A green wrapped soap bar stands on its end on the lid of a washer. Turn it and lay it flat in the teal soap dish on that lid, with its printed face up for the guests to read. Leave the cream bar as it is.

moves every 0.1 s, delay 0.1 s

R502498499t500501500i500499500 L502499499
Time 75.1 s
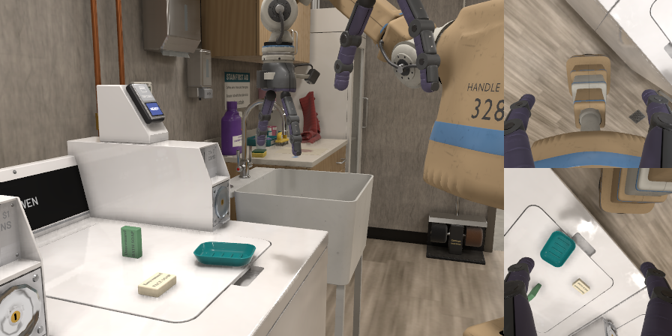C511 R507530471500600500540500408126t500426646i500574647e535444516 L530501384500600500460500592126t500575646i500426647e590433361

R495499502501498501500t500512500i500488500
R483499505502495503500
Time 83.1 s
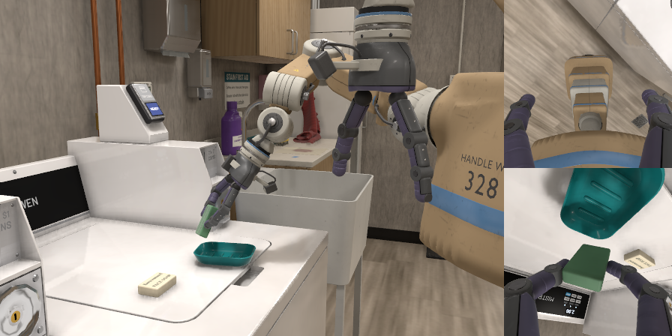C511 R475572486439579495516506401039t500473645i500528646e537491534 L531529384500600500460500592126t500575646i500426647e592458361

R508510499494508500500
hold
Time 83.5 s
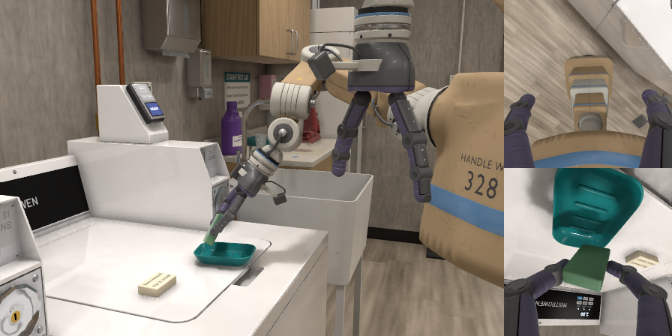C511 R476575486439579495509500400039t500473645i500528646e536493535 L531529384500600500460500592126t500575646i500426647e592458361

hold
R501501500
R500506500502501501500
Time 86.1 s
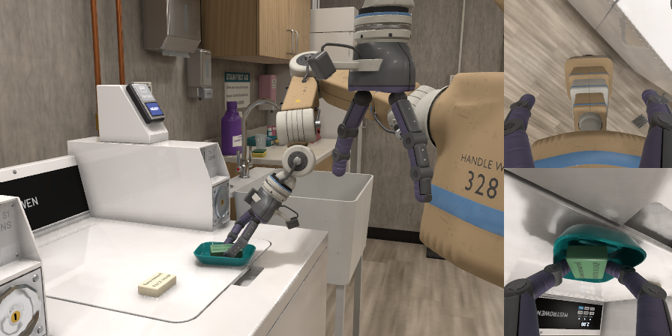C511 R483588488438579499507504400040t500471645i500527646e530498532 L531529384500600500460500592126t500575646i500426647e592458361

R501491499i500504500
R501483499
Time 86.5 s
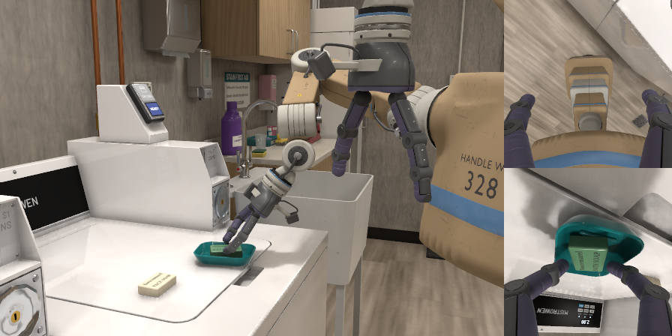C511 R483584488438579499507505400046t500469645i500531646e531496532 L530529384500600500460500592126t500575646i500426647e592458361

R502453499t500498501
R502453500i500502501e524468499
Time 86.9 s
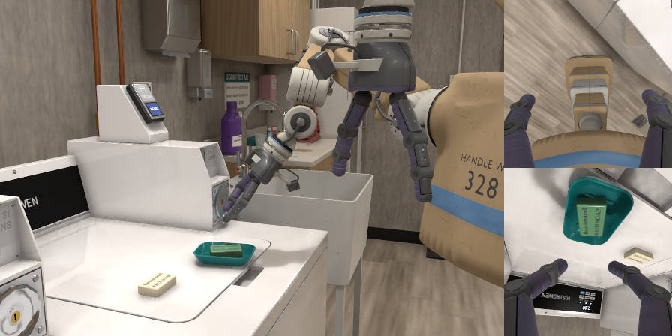C511 R483564488438578499507505400050t500467646i500533647e541481531 L531529384500600500460500592126t500575646i500426647e592458361

R501484499
hold
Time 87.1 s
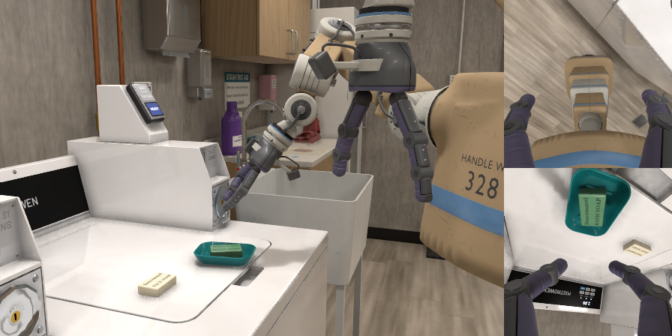C511 R483561487438579499507505400051t500467646i500533647e544478531 L531529384500600500460500592126t500575646i500426647e592459361

hold
hold
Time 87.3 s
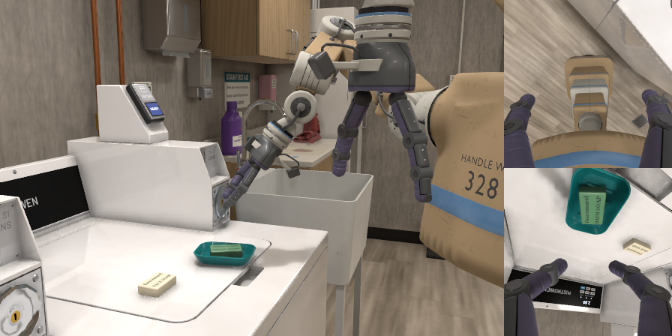C511 R483561488438579499507505400051t500467646i500533647e544478531 L530529384500600500460500592126t500575646i500426647e592459361

hold
hold
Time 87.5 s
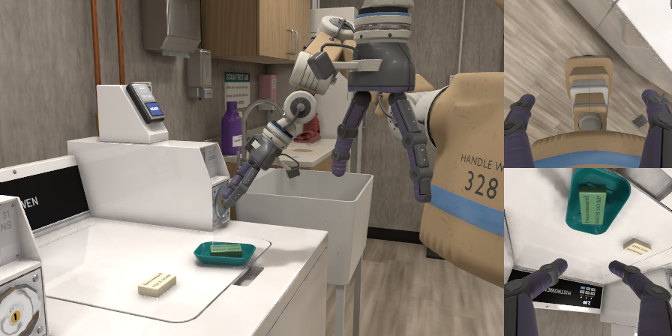C511 R483561488438579499507505400051t500467646i500533647e544478531 L530529384500600500460500592126t500575646i500426647e592459361

hold
R501498499
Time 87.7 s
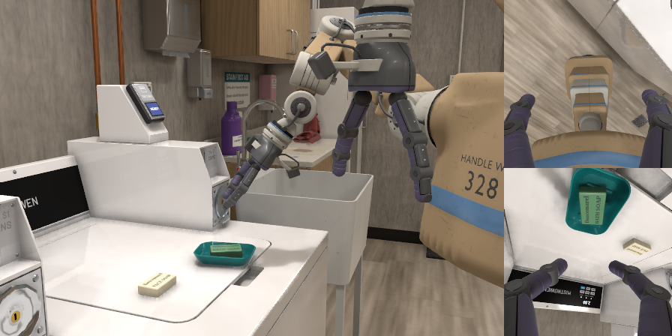C511 R483561487438579499507505400051t500467646i500533647e544478531 L531529384500600500460500592126t500575646i500426647e592459361

hold
hold
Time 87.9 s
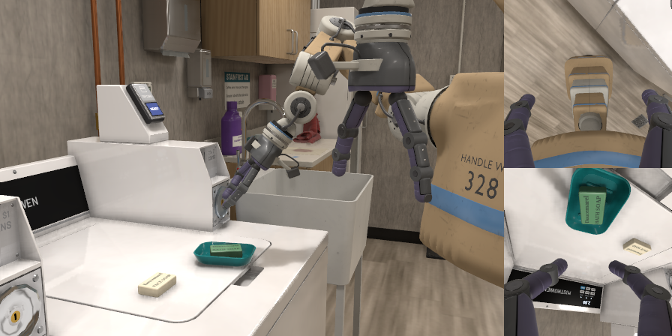C511 R483561487438579499507505400051t500467646i500533647e544478531 L531529384500600500460500592126t500575646i500426647e592459361

hold
hold
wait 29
done
